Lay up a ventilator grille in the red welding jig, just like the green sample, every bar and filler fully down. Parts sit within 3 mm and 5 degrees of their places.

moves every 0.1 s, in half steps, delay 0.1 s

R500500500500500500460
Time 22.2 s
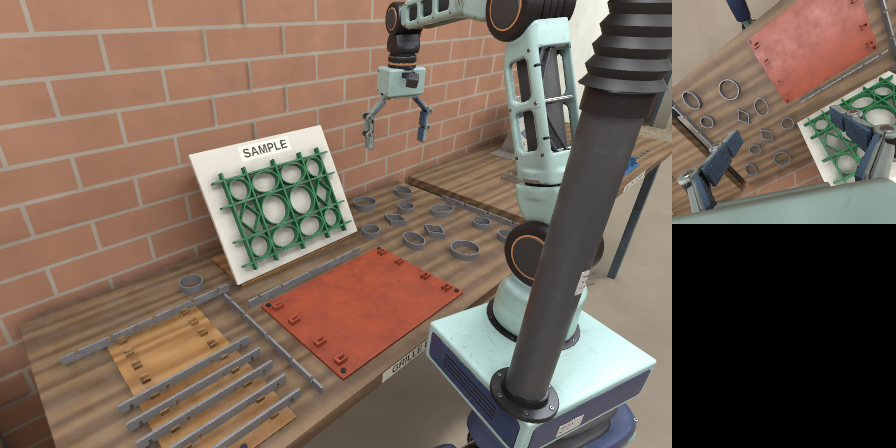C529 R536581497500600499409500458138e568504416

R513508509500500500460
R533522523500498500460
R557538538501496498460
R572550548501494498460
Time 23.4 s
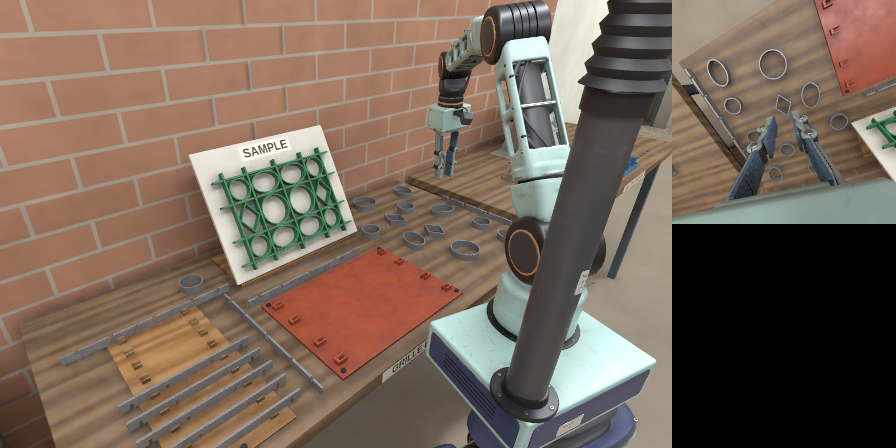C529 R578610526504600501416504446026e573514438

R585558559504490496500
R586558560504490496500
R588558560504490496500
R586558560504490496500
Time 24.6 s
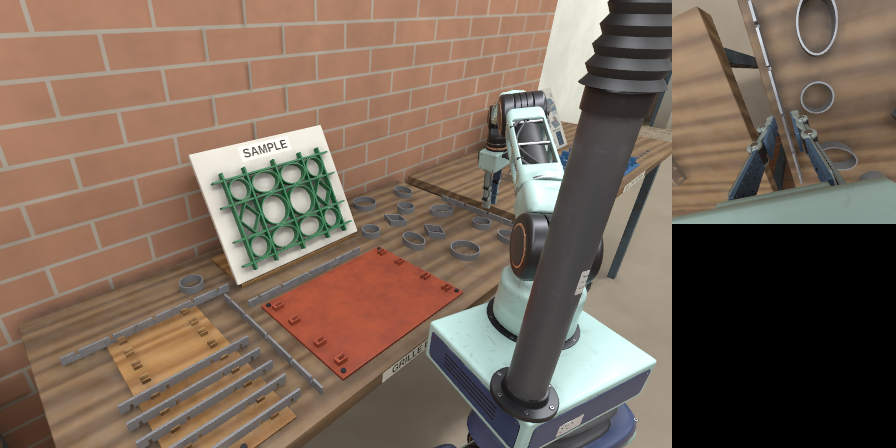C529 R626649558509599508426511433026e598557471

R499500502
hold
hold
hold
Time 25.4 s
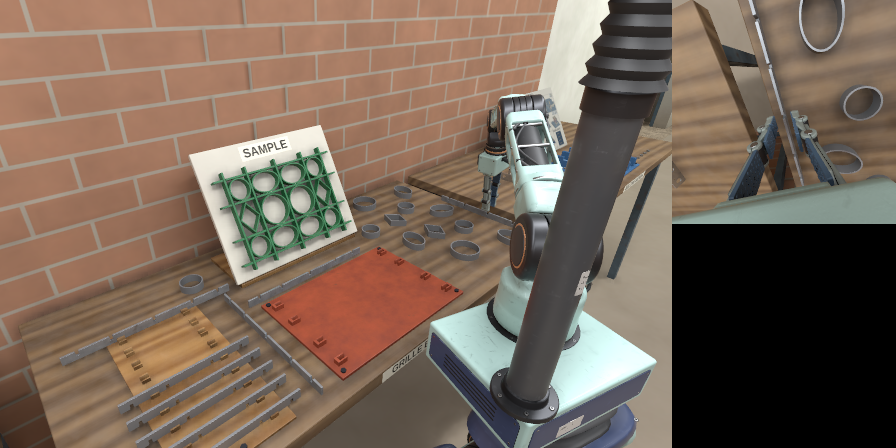C529 R626652559509599508426512434026e598558471

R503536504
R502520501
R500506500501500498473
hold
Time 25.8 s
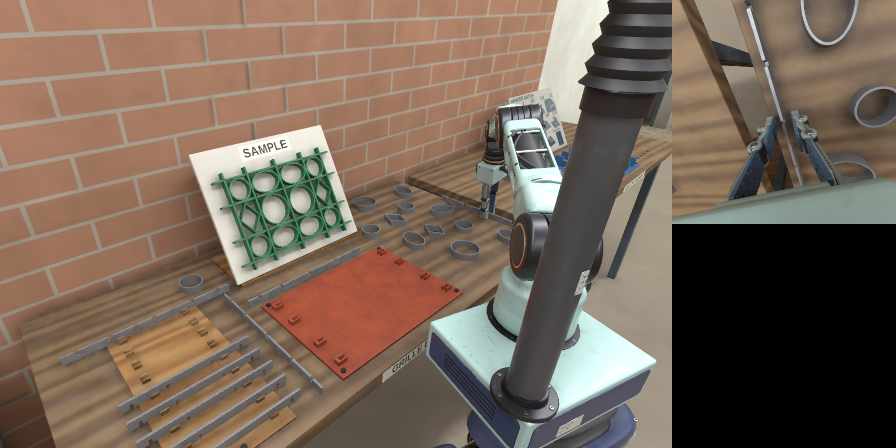C529 R626658560509599508426512434025e598563473

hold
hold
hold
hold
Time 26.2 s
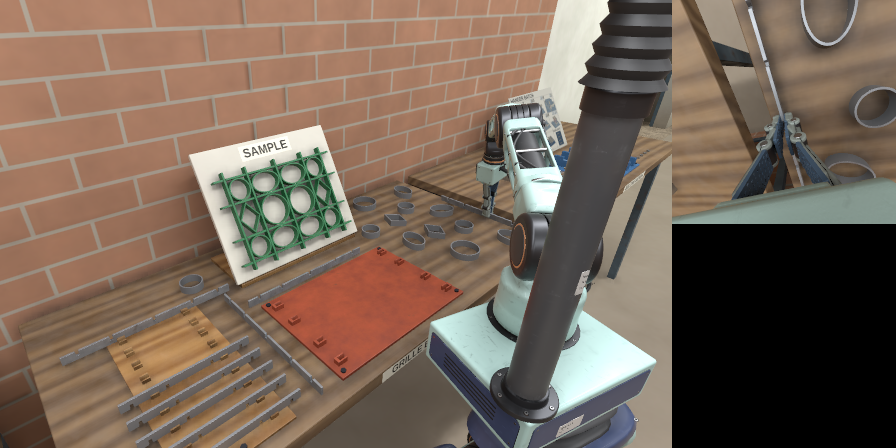C529 R626658560510599508426513434005e598563473

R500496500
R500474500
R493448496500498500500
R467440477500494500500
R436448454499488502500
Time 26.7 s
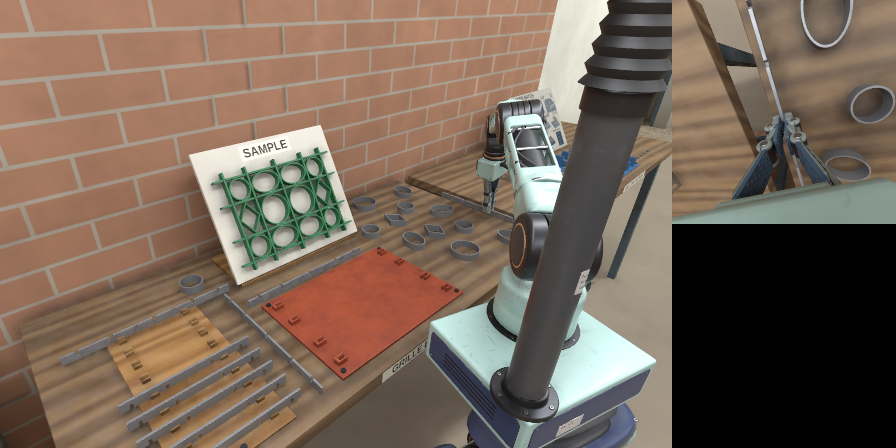C529 R625651559509599509427513433004e596555470

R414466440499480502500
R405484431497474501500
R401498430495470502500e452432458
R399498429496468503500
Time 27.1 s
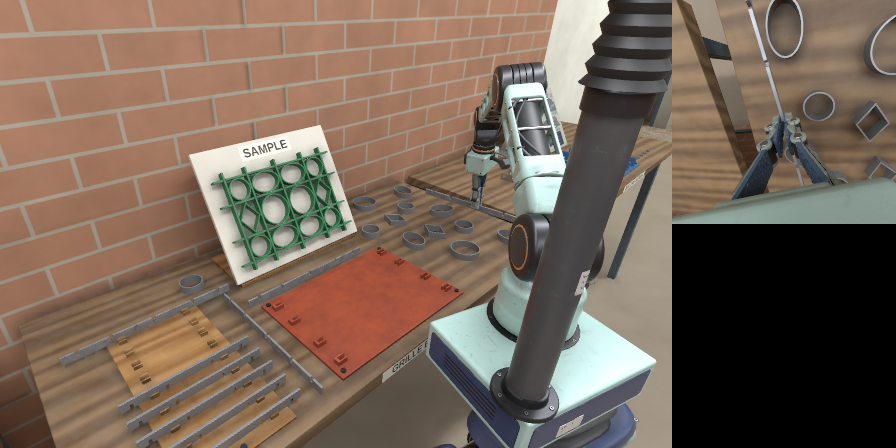C529 R606646546507599510438512422004e586535460

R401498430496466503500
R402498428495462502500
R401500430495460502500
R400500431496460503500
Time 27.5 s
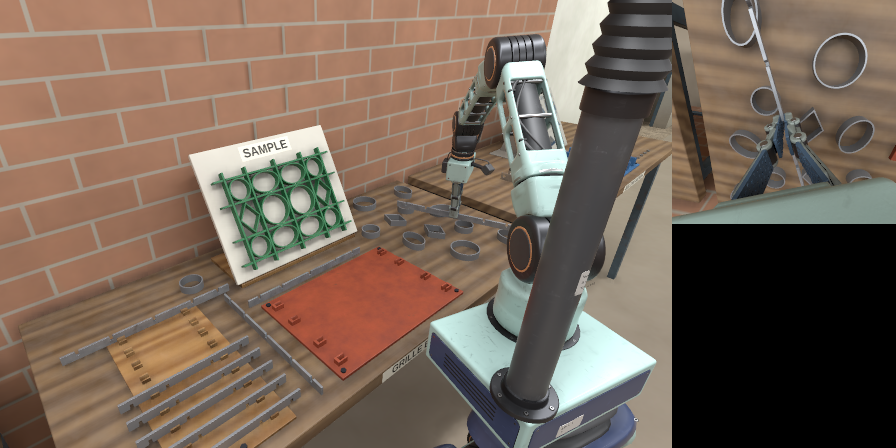C529 R587646532504600509458510410004e581526453

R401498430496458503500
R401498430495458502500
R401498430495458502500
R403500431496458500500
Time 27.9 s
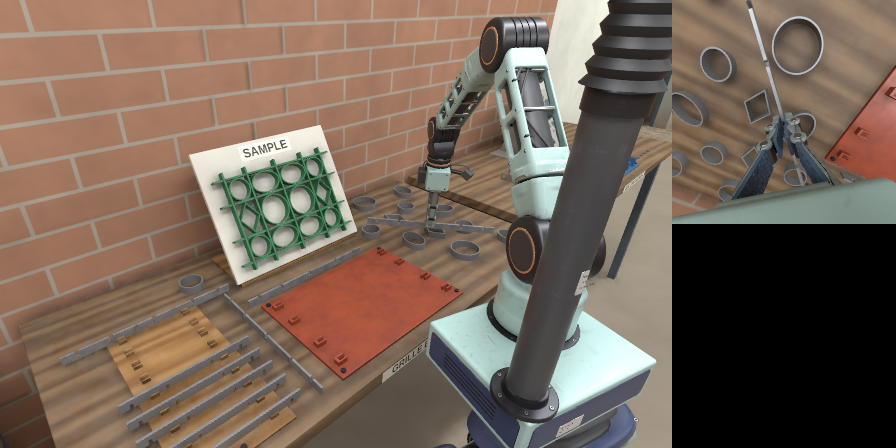C529 R563646515500600507493507401004e575518444

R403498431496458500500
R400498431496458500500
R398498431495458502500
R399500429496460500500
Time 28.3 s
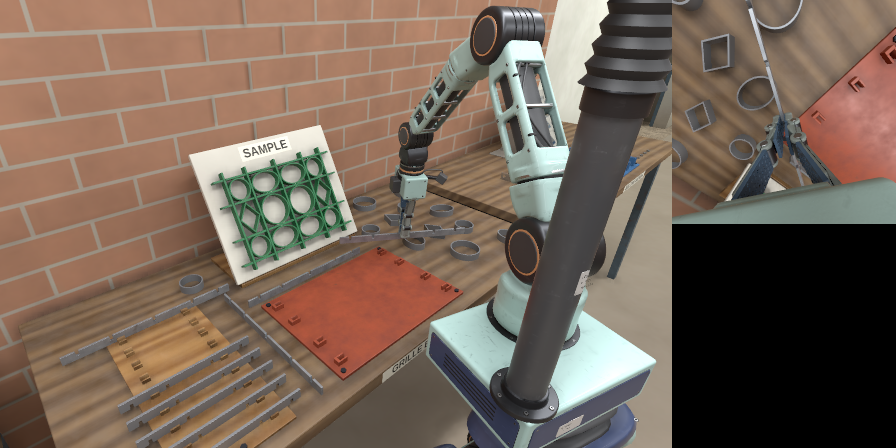C529 R542646500498600504525504403004e568515438

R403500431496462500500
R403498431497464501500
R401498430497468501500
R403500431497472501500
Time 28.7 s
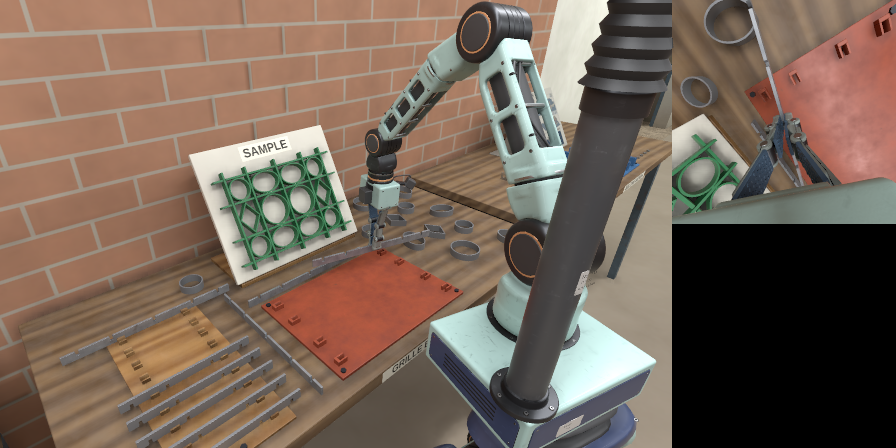C529 R520646484498600501551502414004e561515435

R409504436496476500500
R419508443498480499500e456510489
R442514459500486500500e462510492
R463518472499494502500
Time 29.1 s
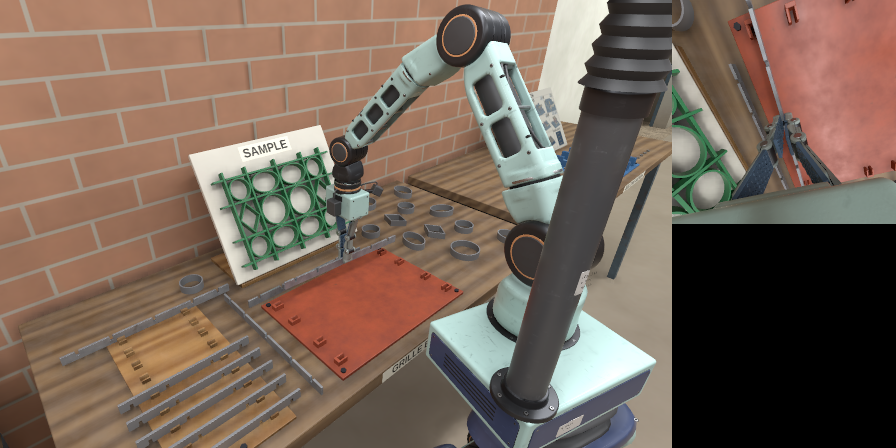C529 R501648471499600499565500424004e551517432

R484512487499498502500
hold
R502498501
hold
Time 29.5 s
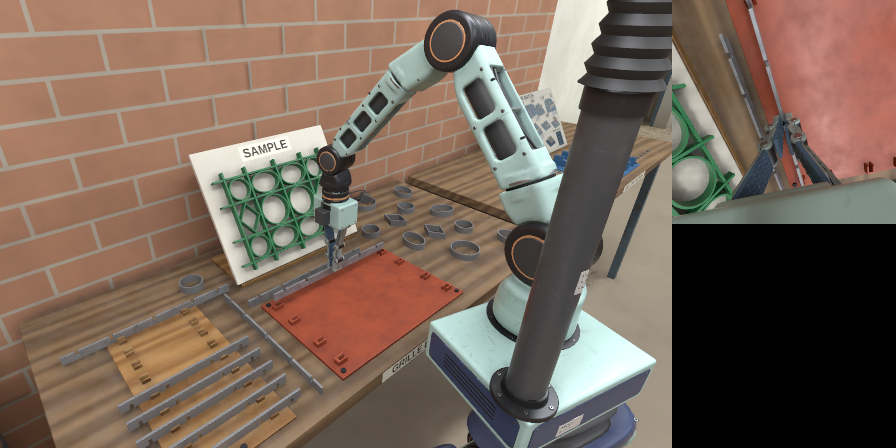C529 R498650469499600499567500425004e550518433

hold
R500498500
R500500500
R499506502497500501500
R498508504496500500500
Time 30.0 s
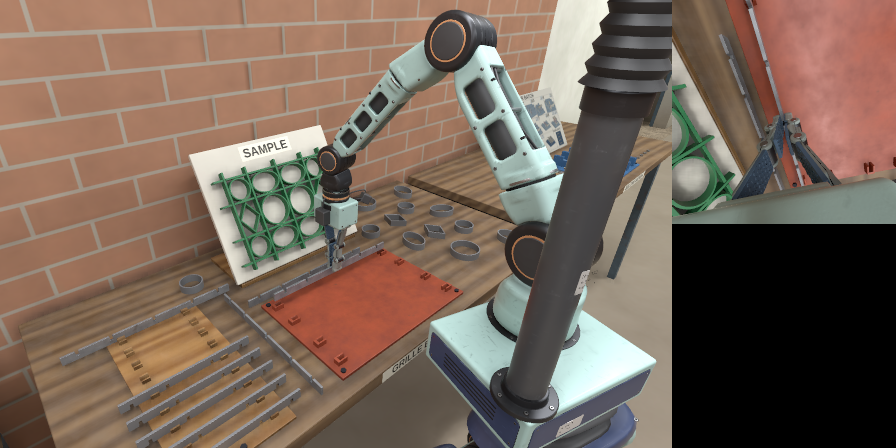C529 R498650469499600499567500425004e550518433

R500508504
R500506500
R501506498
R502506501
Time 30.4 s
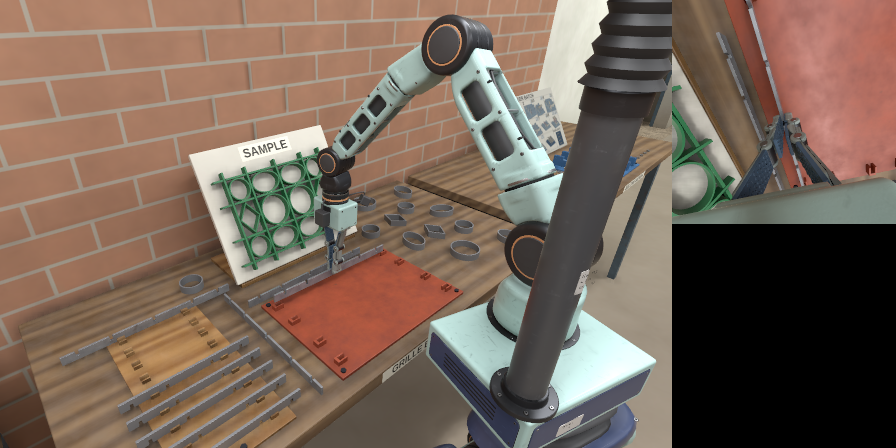C529 R498652469499600497566499425004e549520435

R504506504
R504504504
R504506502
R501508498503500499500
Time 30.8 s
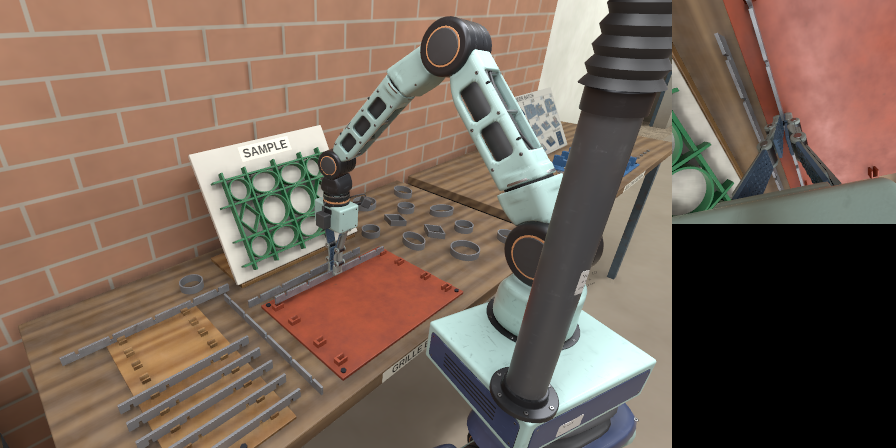C529 R499654470499600497567499425004e549520436

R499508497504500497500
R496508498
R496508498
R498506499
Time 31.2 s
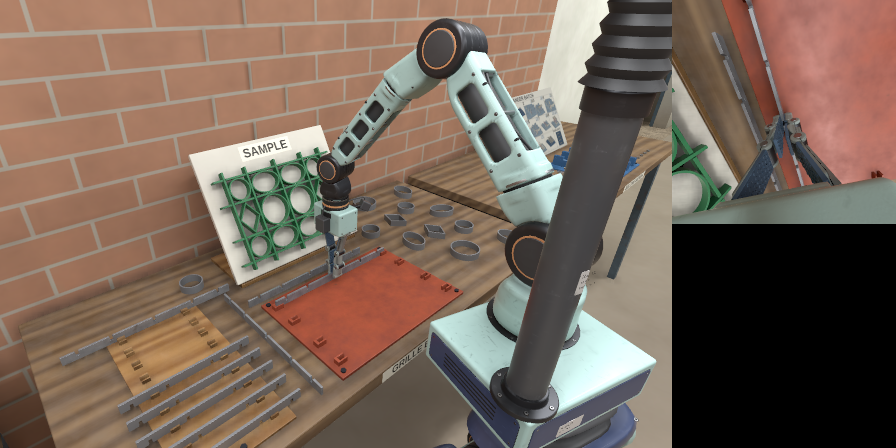C529 R498656470500600499566499425005e547521436

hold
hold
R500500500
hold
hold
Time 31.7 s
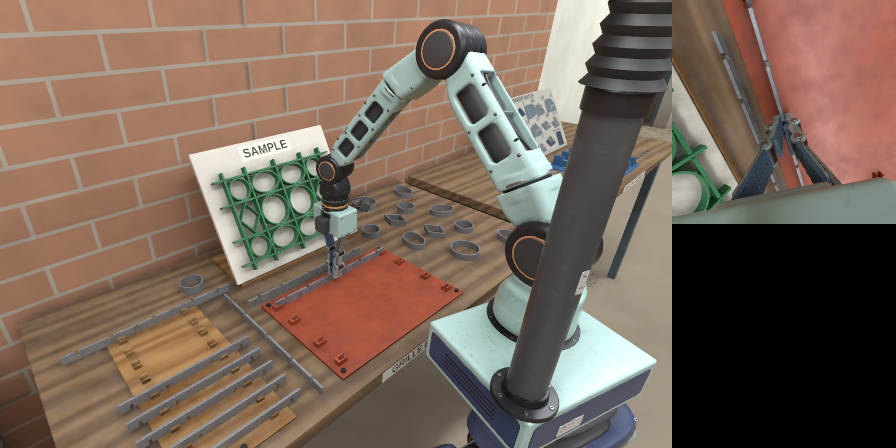C529 R498656470500600499567499425004e547521436

hold
R500498500
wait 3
R500500500500500500515
hold
hold
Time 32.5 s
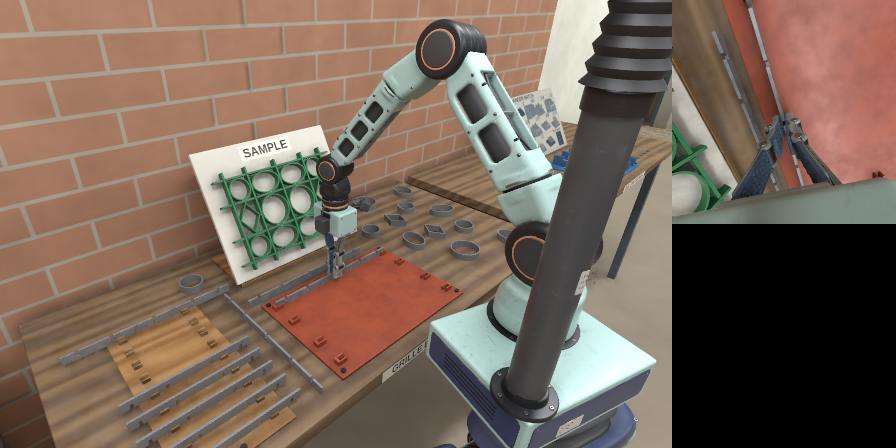C529 R498656470500600499567499425010e547521436

hold
R500496500
R496474500
R484450501500500500506
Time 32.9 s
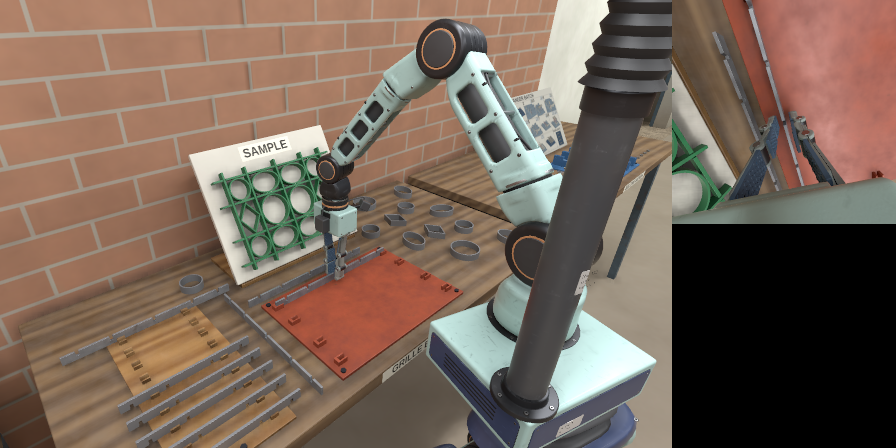C529 R498655470500600499566499425021e547521436

R451452509
R419472517502500501500
R423504515
R448522510
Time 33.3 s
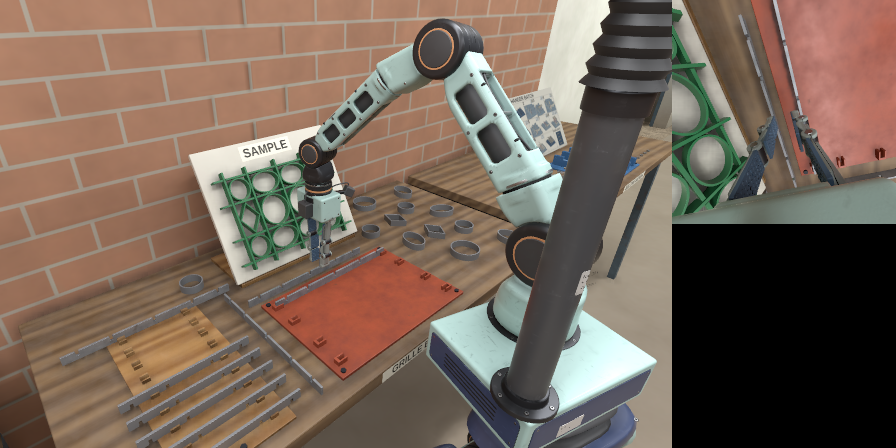C529 R485647472500600499566499425027e543523435

R477518506502500501500
R494508504
R500500500
hold
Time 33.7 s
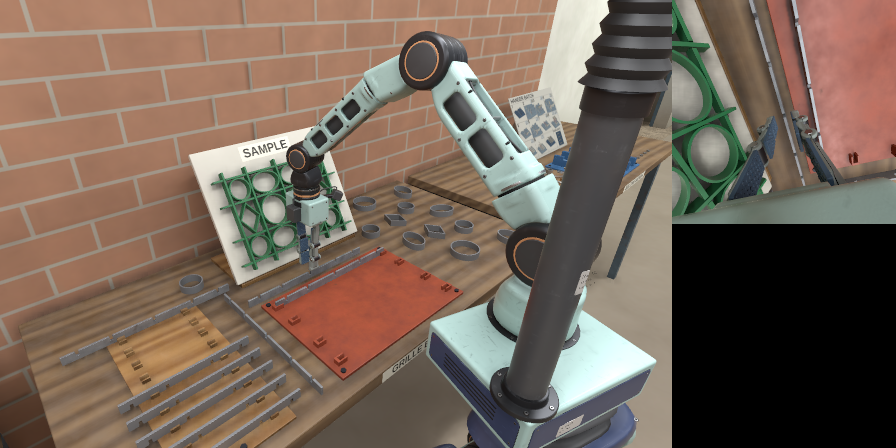C529 R482650473500600500567500425027e540526436

R500502500
R500518500
R502534501
R502540501
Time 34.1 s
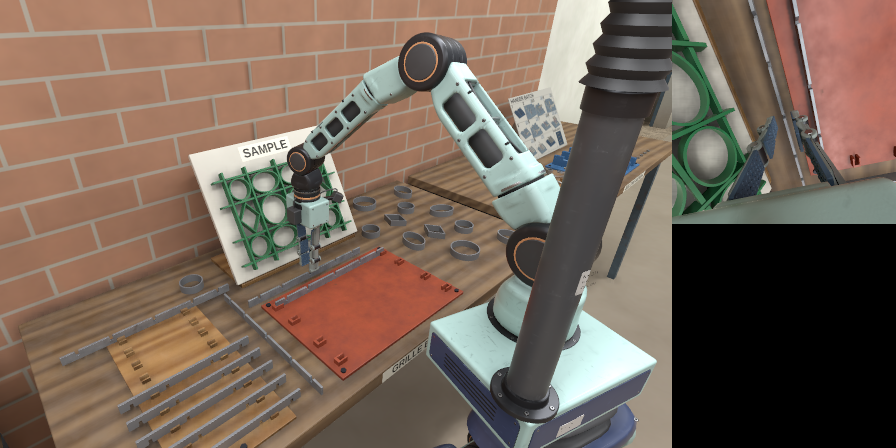C529 R482653473500600500566500425027e539527437

R500534500
R500518500
hold
R500506500500500500473
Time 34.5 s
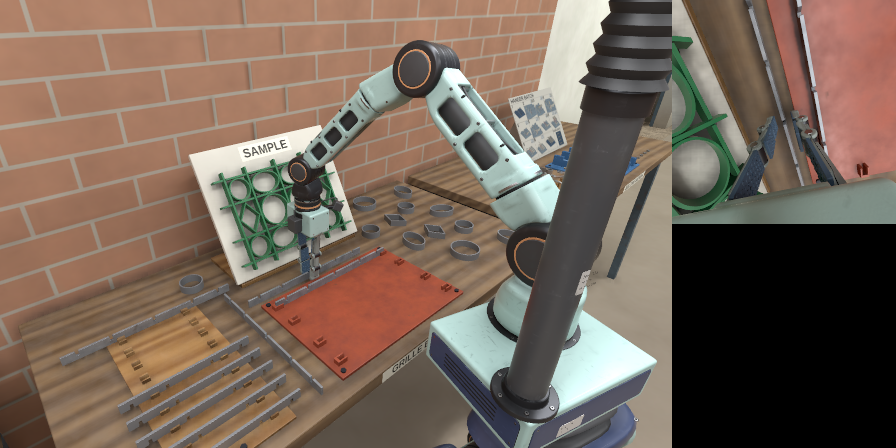C529 R482657473500600500566500425027e538529438

hold
hold
hold
R500500500
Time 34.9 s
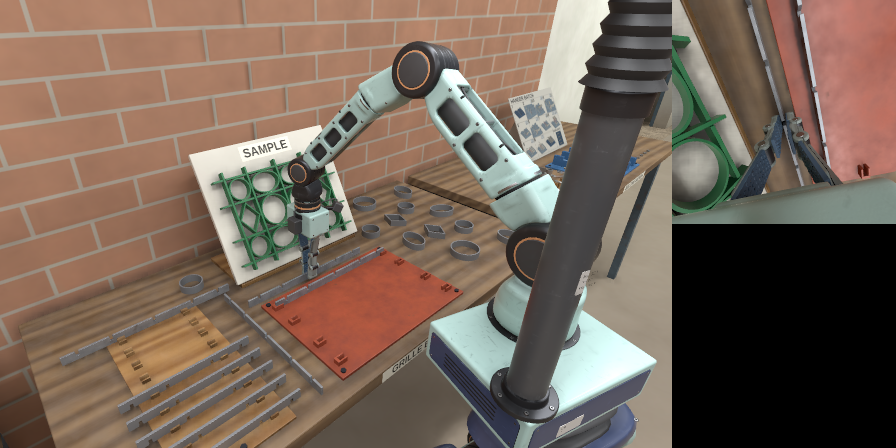C529 R482658473500600500566500425004e538530438

hold
R501486498
R503464499
R515448492
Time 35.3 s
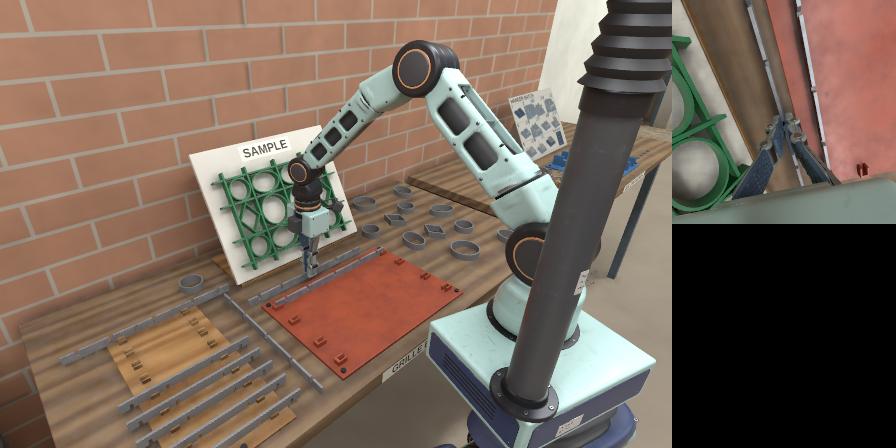C529 R482655473500600500566500425004e539528437

R539446477
R565458461
R583476452497500501500
R586494450
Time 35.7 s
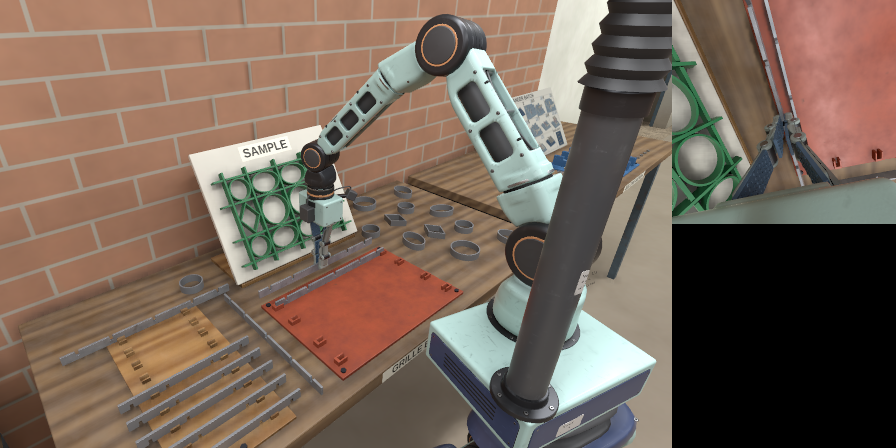C529 R495647465499600500566501425004e549516430

R576504456497500501500
R558512465
R539520477498500499500
R521518486
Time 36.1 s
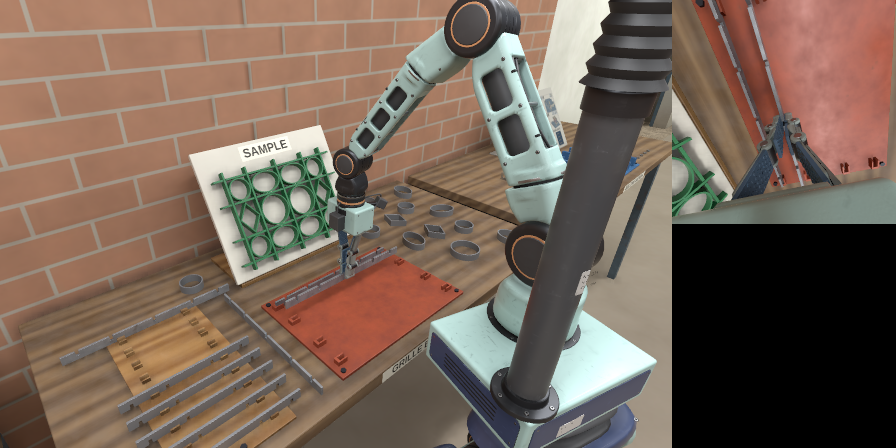C529 R508649458498600499567501425004e556512427

R509508496
hold
hold
hold
R500502500
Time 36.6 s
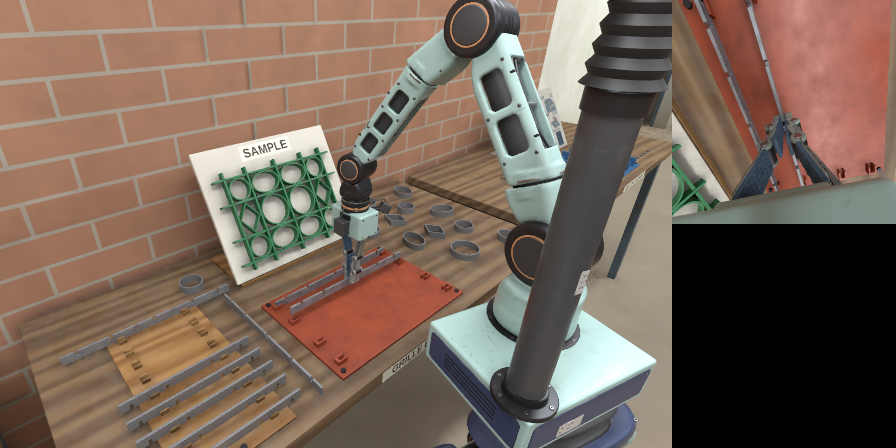C529 R509651457498600499566500425004e556512427

R500506500
R502508501498500499500
R502506501
R500504500
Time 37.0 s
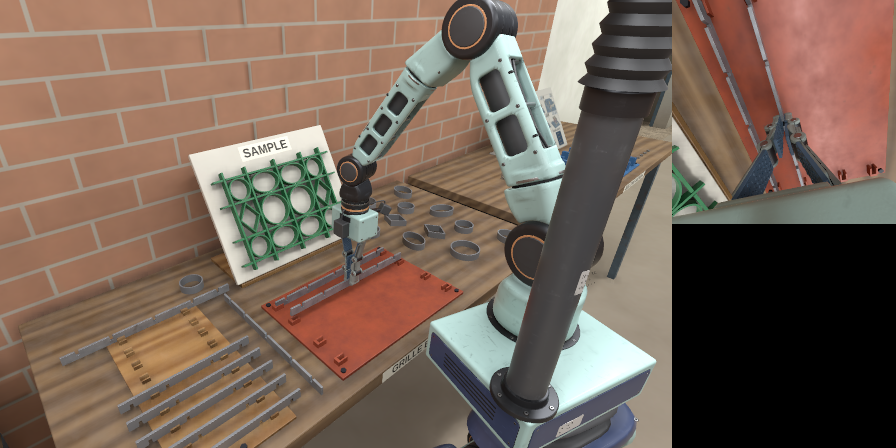C529 R509652457499600498566499425004e555513428

R500502500
R502504501
R504504504
R504504504
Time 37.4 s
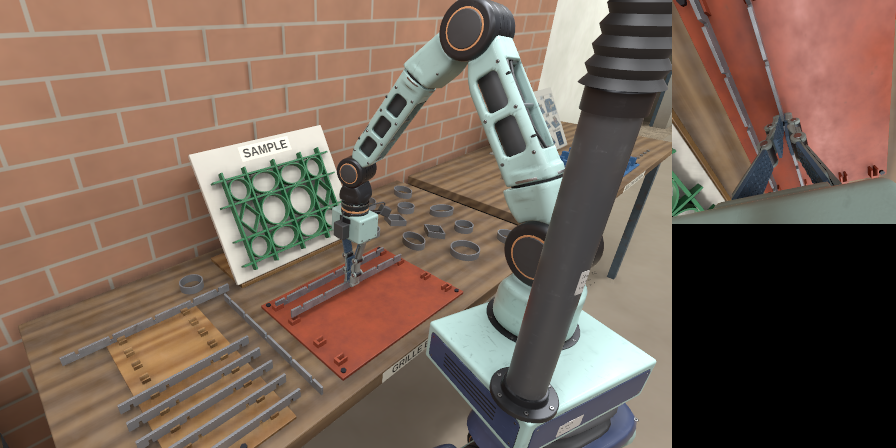C529 R509653457499600498566499425004e555513429

R502506501
R502508501503500499500
R500510500
R498508499501500498500
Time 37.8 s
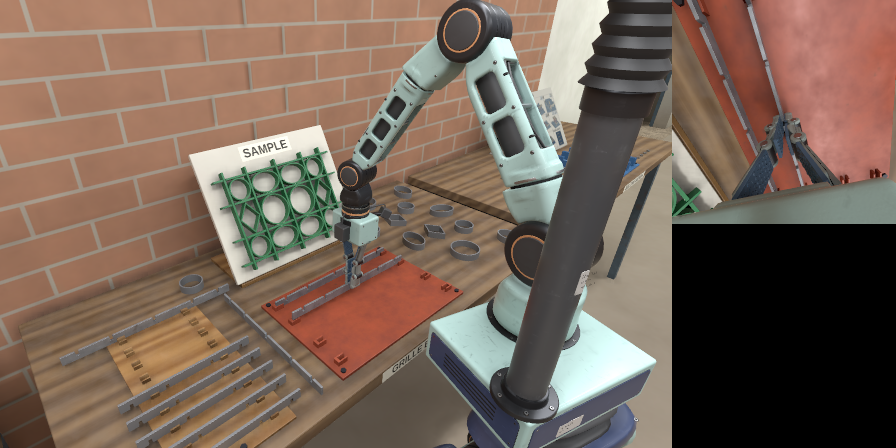C529 R509655458499600499566500425005e553514429

R498508499
R499506497
hold
hold
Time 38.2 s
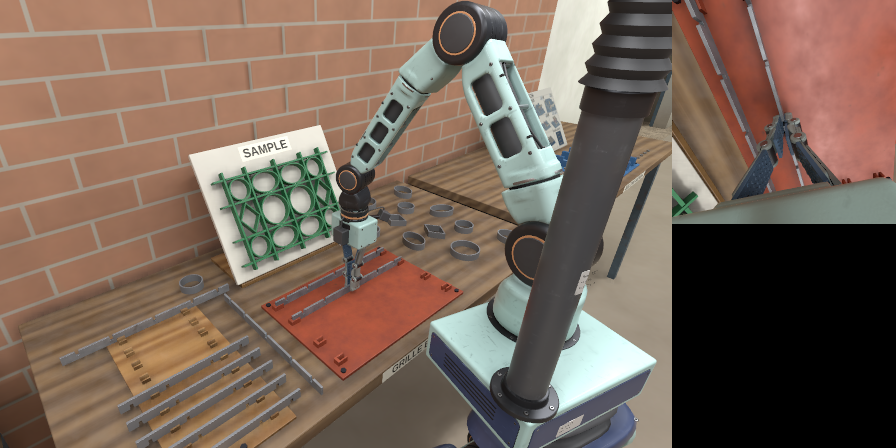C529 R509656457500600499566500425005e552515430

R500498500
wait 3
R500500500500500500515
hold
hold
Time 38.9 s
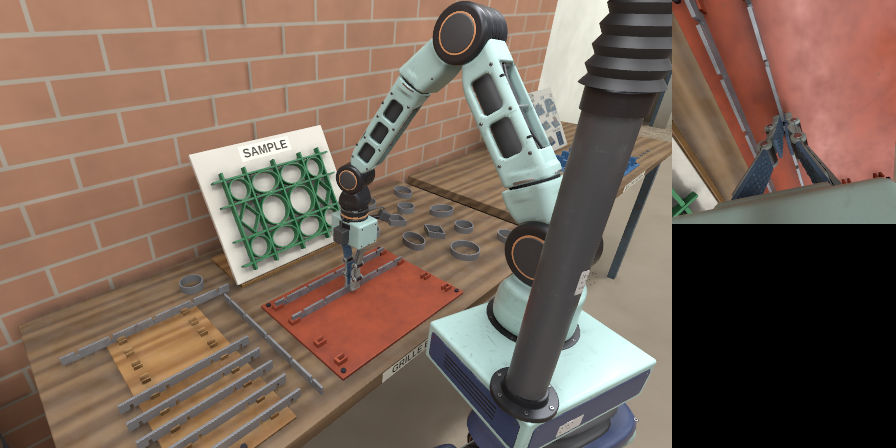C529 R509656457500600499566499425009e552515430

hold
R498490499
R494466495
R480448481500508500500
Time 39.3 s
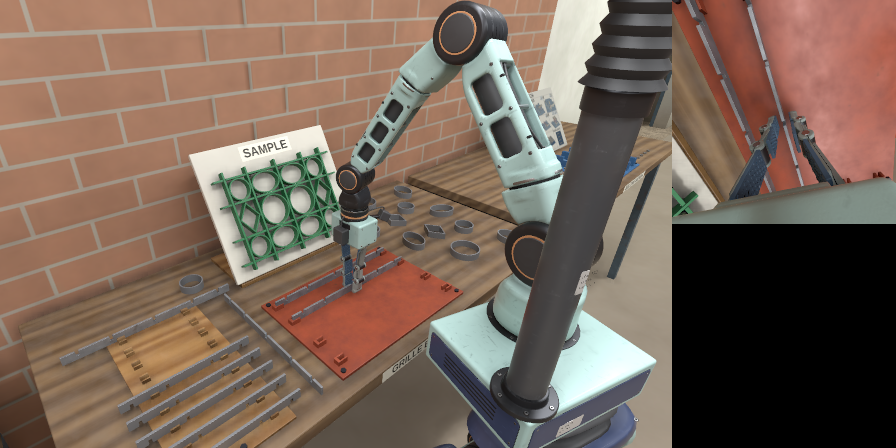C529 R509655457500600499566499425021e554513428

R453452456500532500500
R426468433500556500506
R417484424500574500500
R419496425500586500500
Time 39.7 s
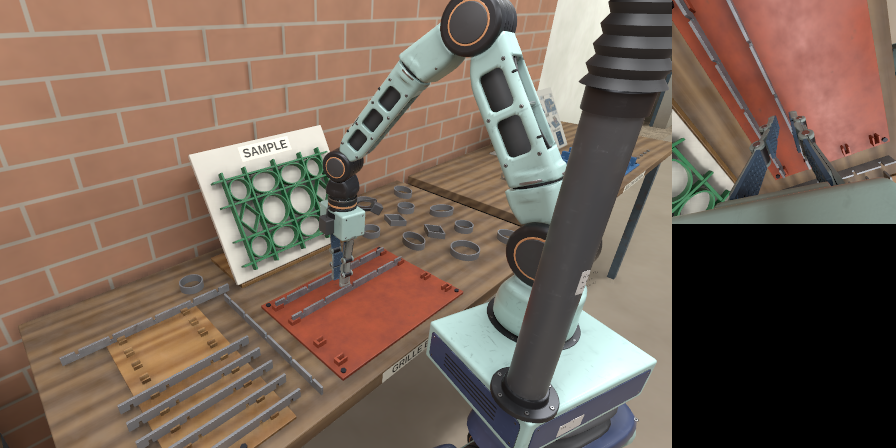C529 R497645447499600499542500409026e549510418

R424500430500590500500
R426500433498590499500
R425500431499590502500
R423502430499588502500
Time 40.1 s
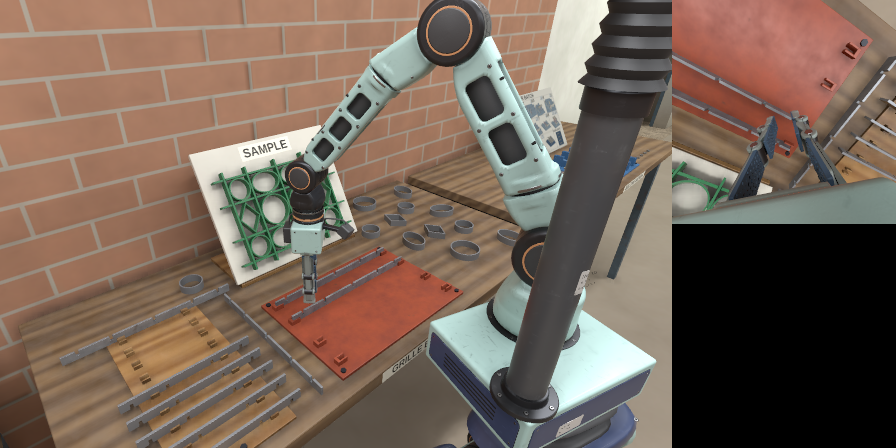C529 R483645433500600500485500401027e540512410

R422504429499580502500
R429510437500566500500
R448520451500542500500
R468522470499522502500
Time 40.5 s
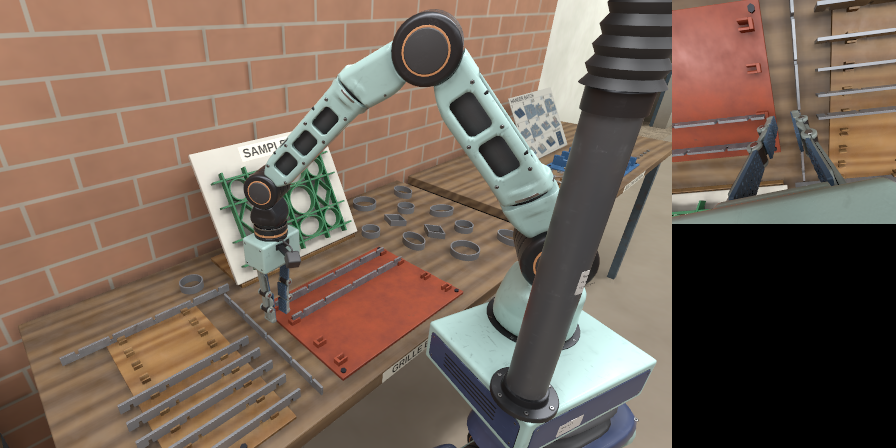C529 R465647417501600500430501429027e527519399

R486512488
hold
hold
hold
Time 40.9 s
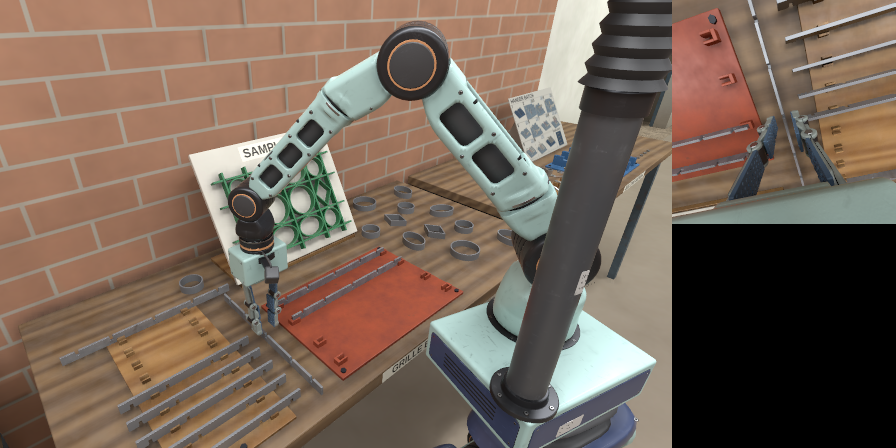C529 R462649414500600500425500433027e525520398

R501520503
R503540504
R501544503
R500534500
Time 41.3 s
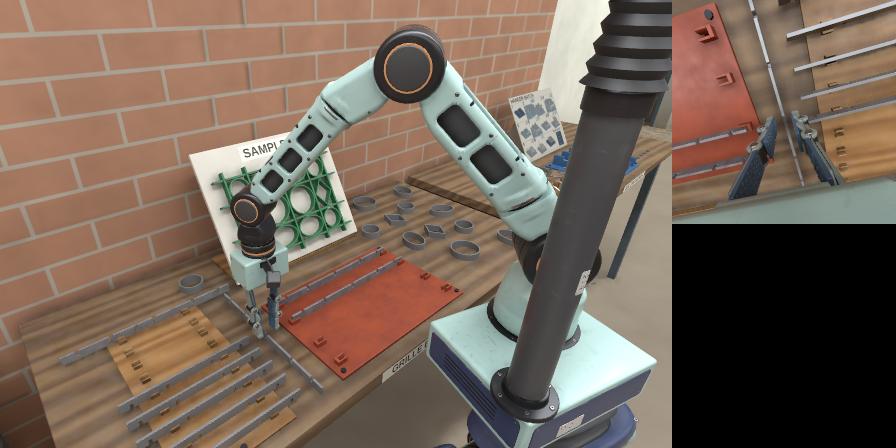C529 R463655415500600500426500433027e522523399

R500518500
R500506500500500500473
hold
hold
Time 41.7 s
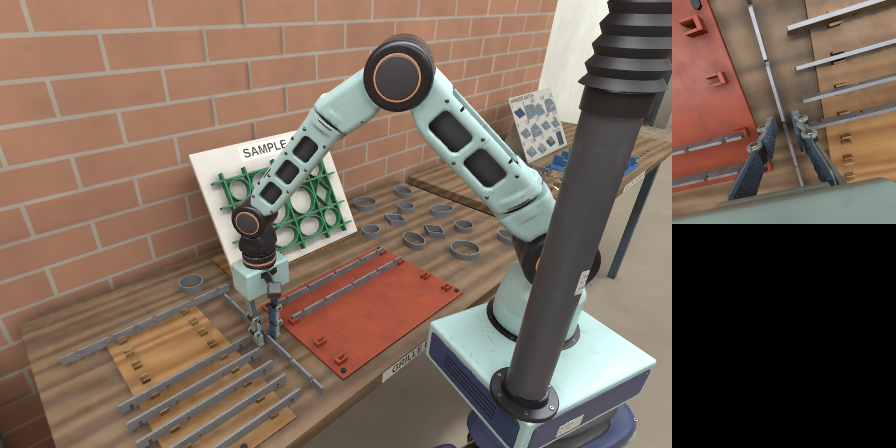C529 R462658415500600500426500433027e521524399

hold
hold
hold
R502494501
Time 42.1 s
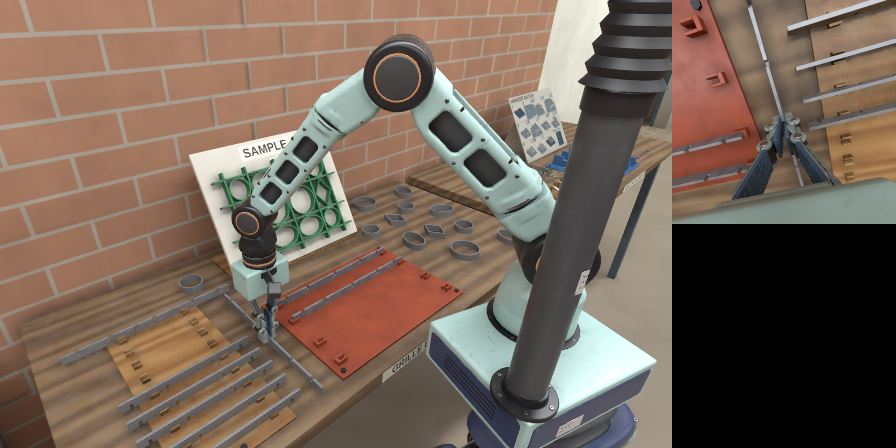C529 R463658415500600500425500433004e521524399

R504470502
R512446506500496500500
R548442520502478501500
R587454535502456501500
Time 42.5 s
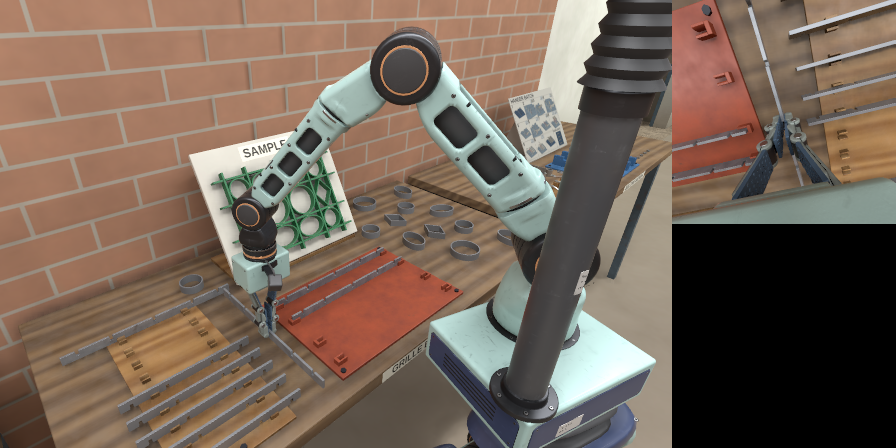C529 R464652415500600500426500432005e524521399

R606474543500432500500
R609490546500416500500
R604498544501412498500
R602498543501410498500
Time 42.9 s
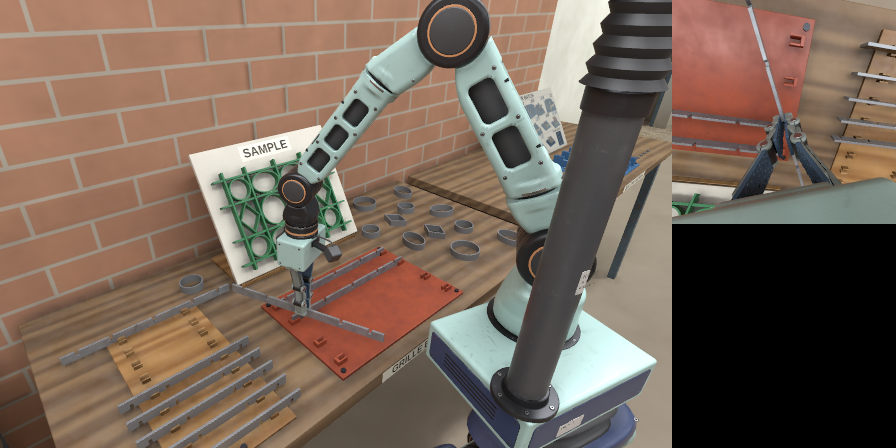C529 R488646425498600500474500403005e545509407

R598500541501410498500
R602502543501408498500
R603502544500416500500
R598506541500430500500
